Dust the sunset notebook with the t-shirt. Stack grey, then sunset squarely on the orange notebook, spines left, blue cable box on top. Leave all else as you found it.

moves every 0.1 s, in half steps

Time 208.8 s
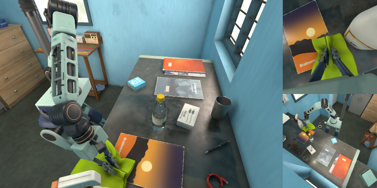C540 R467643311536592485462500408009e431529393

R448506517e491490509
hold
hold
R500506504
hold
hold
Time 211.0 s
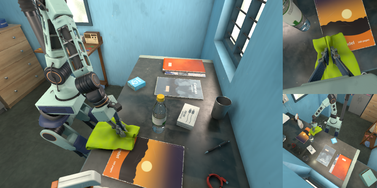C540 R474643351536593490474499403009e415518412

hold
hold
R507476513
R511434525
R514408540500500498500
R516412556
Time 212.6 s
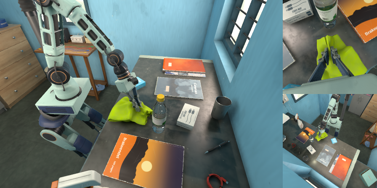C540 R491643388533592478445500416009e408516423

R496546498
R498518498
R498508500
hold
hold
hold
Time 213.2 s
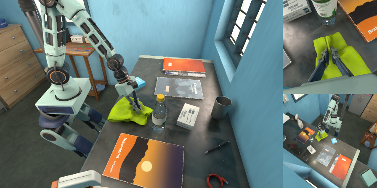C540 R491646388534592478446500416009e413517423

R498508502500500502526
R496508502500500502540
R498508500500500500540
R498508500500502500540
R500510500500502502540
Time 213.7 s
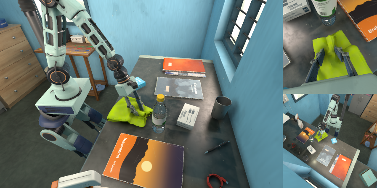C540 R491647388533592478445500416054e413517424

R500504498502500502540
R492466499502500500525
R486422502
R483398506
R479404508500502500505
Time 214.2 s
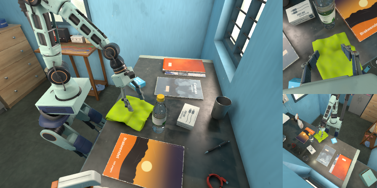C540 R488630389534592479445501416092e399514420

R457438526498506500500
R434472549498508500505
R434490569498510500500
R445496579496512498504
R462500590496512498500
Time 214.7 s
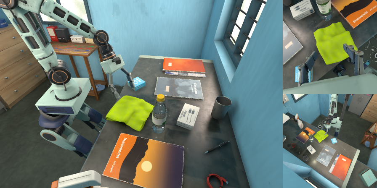C540 R473624405534590473438500421104e377514412

R476504596498510500505
R491510600498510500500
R502510593498510498500e548496521
R504506559500506500500e537498508
Re514500498
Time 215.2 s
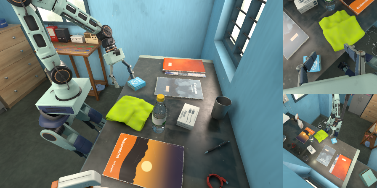C540 R472625426533589468432499426109e385513416

R500500500
R503502512502502500504
R515508548500506498500
R528514579496508496509
R538516591496510496500
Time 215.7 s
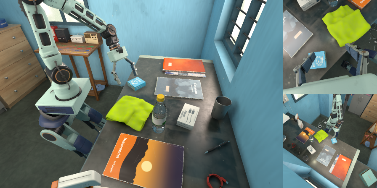C540 R476627438533588466429499430118e392513422

R547516586498510496500e561514585
R554518578498510496500
R551516570498506496500
R530510537
R507502509500500498500
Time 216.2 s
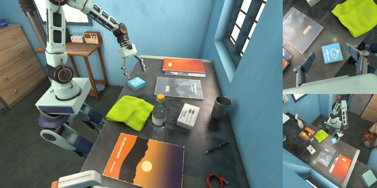C540 R487631455532587462424499435118e406518443

hold
R500500498
hold
hold
R500500498
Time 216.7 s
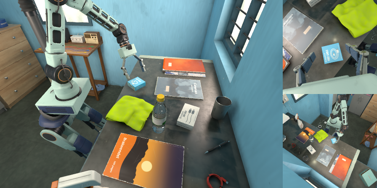C540 R487631454533586462424500435118e406518442

hold
hold
R500528498500502500500
R500556496500504500500
R502566498
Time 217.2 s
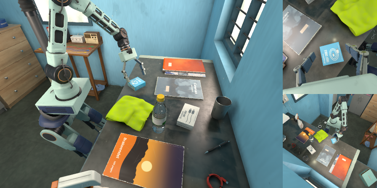C540 R487639454532586461423500436118e408519446

R500558500
R498546500
R498534500
R500518500
hold
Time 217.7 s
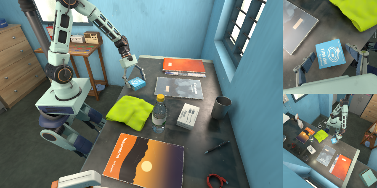C540 R487648454532586461423500436118e413523452

R500500500
R500500500500500500460
hold
hold
hold
hold
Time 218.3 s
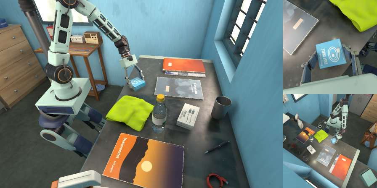C540 R487648454532586461423500436089e413523452

hold
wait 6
R500502502
hold
hold
R504472519500494500500
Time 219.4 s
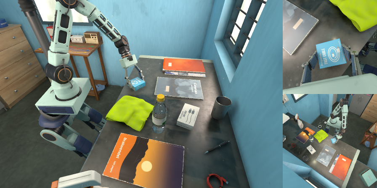C540 R487648454532586461423500436088e413523452

R508448541500486502500
R513460564500478502500
R521488581500472500500
R523500589500468500500
R521500589502466500500
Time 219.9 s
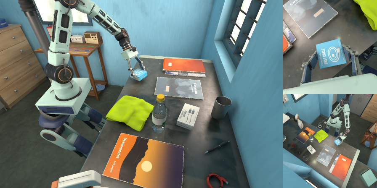C540 R492641474540587470441499419088e412523453

R521498589502466498500
R520500591502466498500
R520500591500468500500
R521502587500468500500
R519516570502474498500
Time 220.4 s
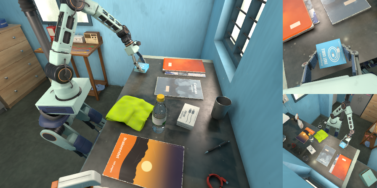C540 R498641498547587483468499405088e415527460

R514528554502480498500
R507534531502488500500
R501530510
R500518498
hold
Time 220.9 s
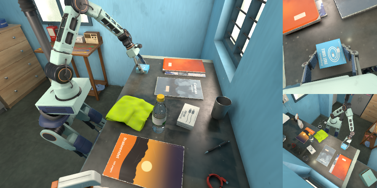C540 R499648504548587488475500403088e418531465

hold
R500502498500500500530
hold
hold
R500500500
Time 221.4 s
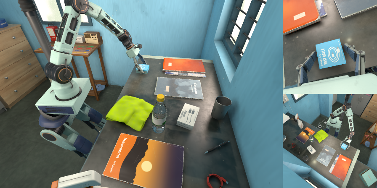C540 R499648503549587488475500403115e418531465

hold
hold
R500496500
R502474498
R504452498
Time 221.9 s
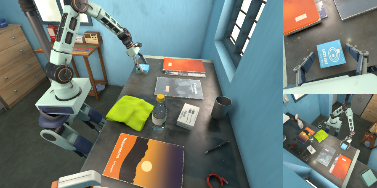C540 R499645503549586488475500403118e417530464

R504440498
R508444497500500500496
R537462474
R570480451498498498492
R585488441498498496500
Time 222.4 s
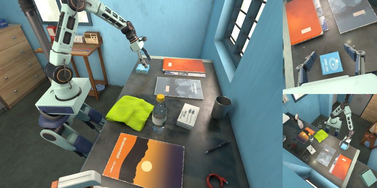C540 R510634496550586488476500403108e418527457

R583490441498498496496
R583492443501498494500
R583496441501498494495
R581496440498498496500
R583496441498498496495
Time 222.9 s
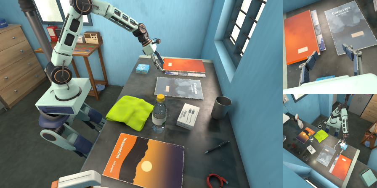C540 R533632480553584488478500403098e428530452

R583498441499498494500
R583498441499498494496
R583500441
R583502443500498496500
R583502441501498494500
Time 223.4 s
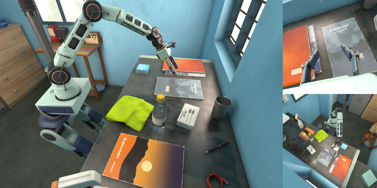C540 R556632463556582488479500402090e441536446

R583502441499498494500
R583504443499498494500
R583508441499498494500
R581508440499498494500
R581510442501498494500
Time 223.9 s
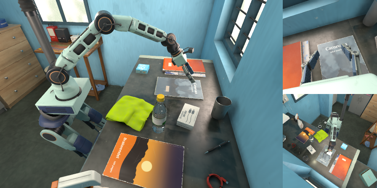C540 R577634449559580488480499402090e455547438

R583512443501498494500
R576514446499498494500
R546508469
R515502490
hold
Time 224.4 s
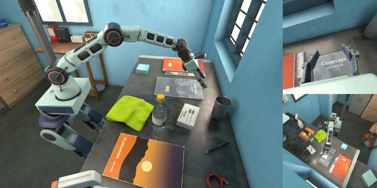C540 R592636438561578488482500402090e465560431

hold
hold
hold
R500498502
R502498504
hold
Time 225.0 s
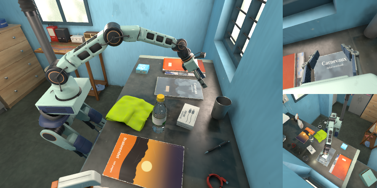C540 R592636438562578488482500402090e465560431

hold
hold
R519524496
R535548492
R533558492
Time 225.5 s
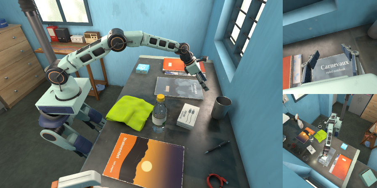C540 R596641437561578488481500402090e468567431

R517542496
R504528500
R496526502
R477518506
R459504508
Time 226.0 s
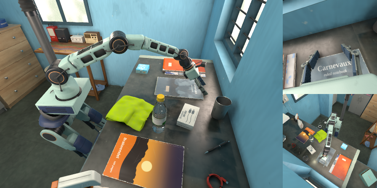C540 R595649438562578488482500402090e469570432

R432498511500500502500
R414500515
R408502516502500504500e450424517
R408502518e450434517
R410502516499500506500e451444523
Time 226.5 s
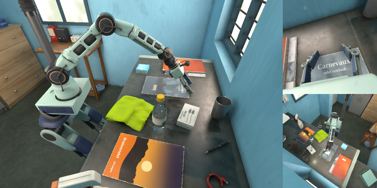C540 R571649442561578489482501402090e457549437

R410502518
R410504516499500506500
R408504516
R408504516499502506500
R410504518
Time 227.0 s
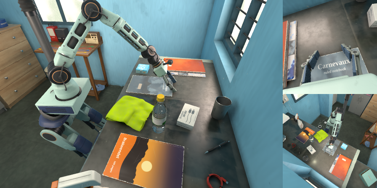C540 R546649446559580490482501402090e441536446

R412504517499500506500
R416504515
R438502511
R465502508
R488504503
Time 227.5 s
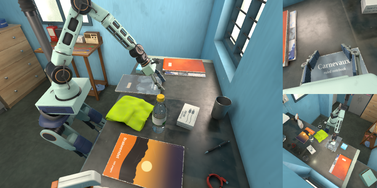C540 R530649449558581490482501402090e428530453

hold
hold
R502482500
R502456500
R492428501
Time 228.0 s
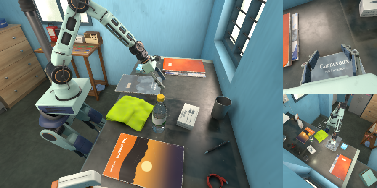C540 R530645449557581489482500402090e427528450

R477420504500500502500
R482448502
R496484502
R502502502
hold
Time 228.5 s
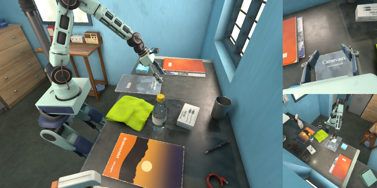C540 R527634450557582489482500402090e420522443

hold
hold
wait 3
B497500500
B487500500
R500500500 B473499500
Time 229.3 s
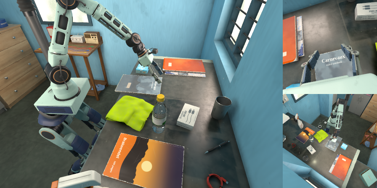C540 R524634450556582489482500402090e418522443

B459499500
B450499500
B443499501
B440499501
B441499500
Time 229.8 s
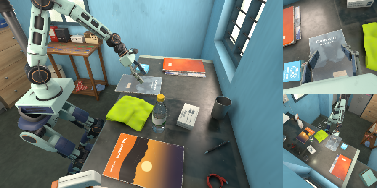C540 R494634451557582489482500402090e390523444

B446499500
B455499500
B465499500
B479500500
hold
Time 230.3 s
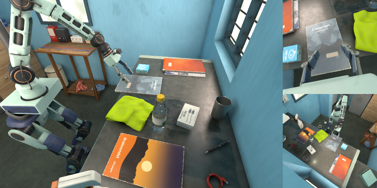C540 R474634452557582489482500402090e368523445

R502502500
hold
hold
hold
hold
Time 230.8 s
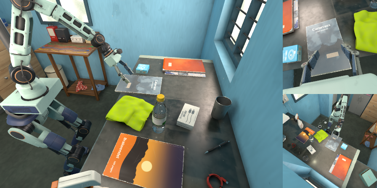C540 R475634452557582489482500402090e368522445

R487496507490488495492
R473492511481478488484
R466490516475474485500
R468494515475476487486
R472496513475478487500e446514569
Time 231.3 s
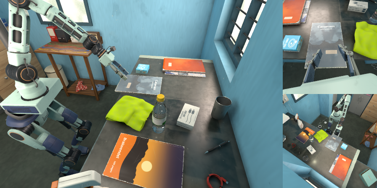C540 R468632455567573488501482402068e357522455

R474498513477480489491e438530592
R472502513477482489500e421564632
R472498515475480487500e407594649
R472492515475480487492e407612637
R470496513473482487500e411624615
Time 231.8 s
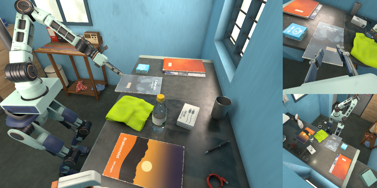C540 R460632459577563486517460410052e336541488

R477498512475484487500e432598575
R489500507e472528517
R498500500496498498500e504474480
Re515458471
Re515464473
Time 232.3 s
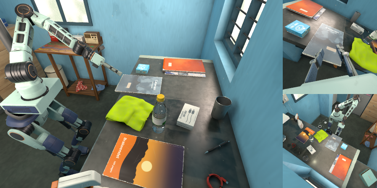C540 R457632460580558486520452415052e328548493

Re513472477
Re510476479
Re510480481
Re510482483
Re510484485
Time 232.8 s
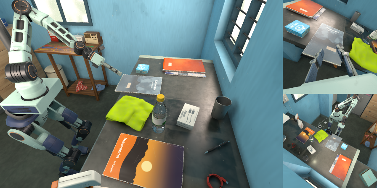C540 R457632460580558485520452415052e331541488

R500500498e509486487
Re508486485
Re508486485
Re508486485
Re510486485
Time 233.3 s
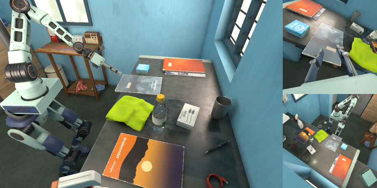C540 R457632460580558486520452415052e333537484

Re510484483
Re512484481
Re512482479
Re515480477
R500500498e517478472
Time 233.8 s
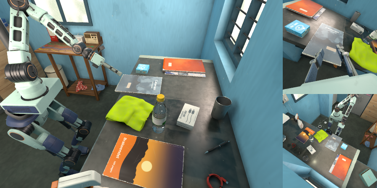C540 R457632460580558486520452415052e336533479

R500500498498500500492e520476466
R489502505490496497500e504488482
R477502510479488492500e481506510
R468504515471482489500e466524533
R468506517469482489500e459534542
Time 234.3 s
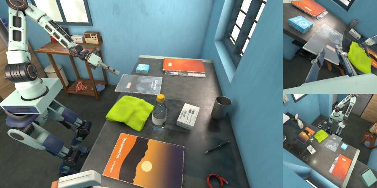C540 R452633462585550485524437426044e334532478

R470508515467484488500e457544548
R470510513467486488500
R479506510477490491500
hold
R500502500
